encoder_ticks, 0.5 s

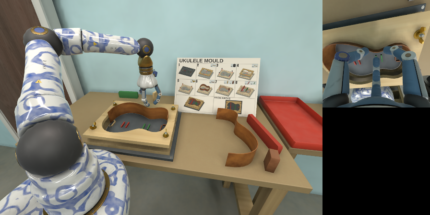R joints -44 59 -85 106 62 79 72, 498 -71 110, 1 2 -100, -63 -77 -2, 30, tips 0 -29 146, 26 12 146, -10 6 146. Torso joints 501. Base. Camera -117 -280 463, 84 20 -51, 21 -98 -4
1546,2725,1076,3248,2757,2945,2866,30,0,-29,146,26,12,146,-10,6,146,501,0,0,2048

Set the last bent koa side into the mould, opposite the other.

1543,2720,1053,3236,2746,2970,2870,36,0,-26,146,23,13,146,-22,13,147,500,0,0,2048
